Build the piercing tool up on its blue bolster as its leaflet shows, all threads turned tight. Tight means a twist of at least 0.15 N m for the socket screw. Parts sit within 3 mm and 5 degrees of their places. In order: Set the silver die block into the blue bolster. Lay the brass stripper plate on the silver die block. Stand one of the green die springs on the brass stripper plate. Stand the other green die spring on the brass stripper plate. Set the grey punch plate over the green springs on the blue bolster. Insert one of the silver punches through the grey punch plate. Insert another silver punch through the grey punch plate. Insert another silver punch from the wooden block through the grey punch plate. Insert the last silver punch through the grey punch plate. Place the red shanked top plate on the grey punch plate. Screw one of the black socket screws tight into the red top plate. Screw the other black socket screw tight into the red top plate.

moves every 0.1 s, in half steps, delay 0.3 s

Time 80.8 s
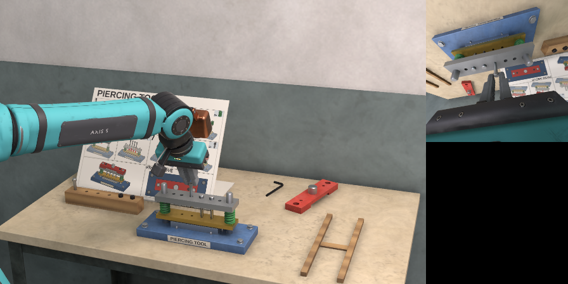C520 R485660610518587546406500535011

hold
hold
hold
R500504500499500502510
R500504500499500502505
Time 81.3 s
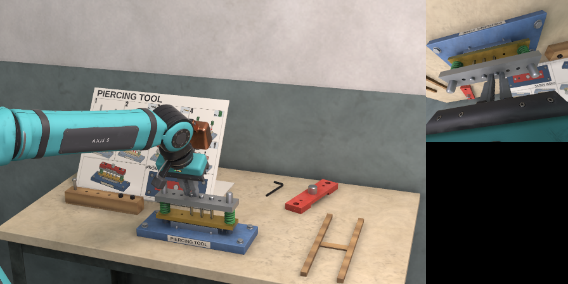C520 R485666610518587546406501535011

hold
hold
R501500498
R500486500
R496470500
R478450511
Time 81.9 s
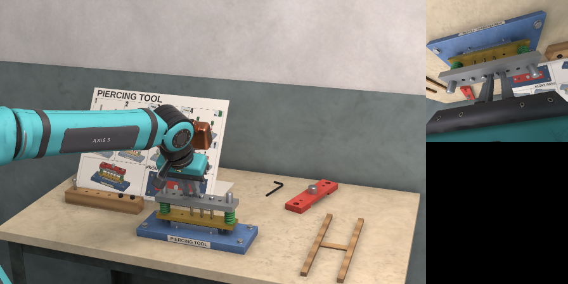C520 R485666610517587545406500535016

R457440524500496500508
R425448545500494500500
R398468560500490500500
R381488571502490501500
R371504575502488501500
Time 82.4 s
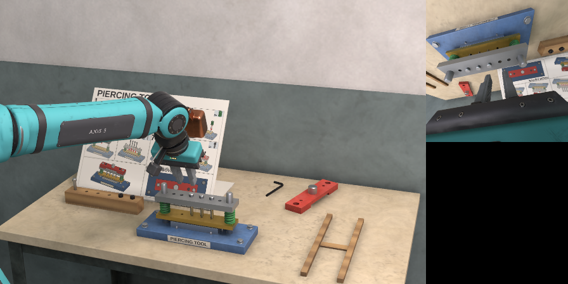C520 R481658613517588545406500534024

R369512576502488501500
R368516578502488501500
R367516579502488501500
R364518580502486501500
R361518581501486503500
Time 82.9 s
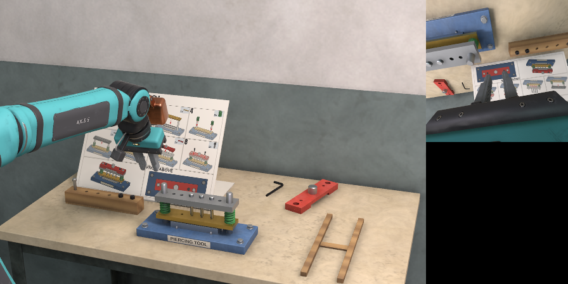C520 R456656628514587547404501527024

R361518581501486503500
R361522581501488503500
R364528580501488503500
R374542574502488501500
R389556564502490501500
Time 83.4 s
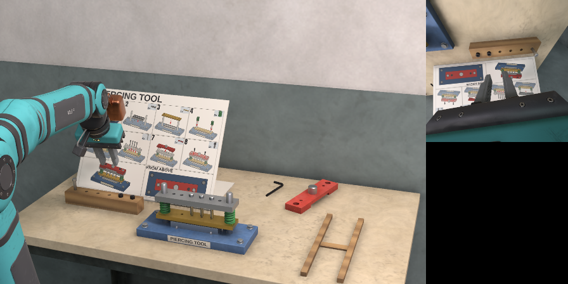C520 R431659643510587548402501519024

R419566547500492500500
R450568527
R477560512
R492548502501498503500
R498532499
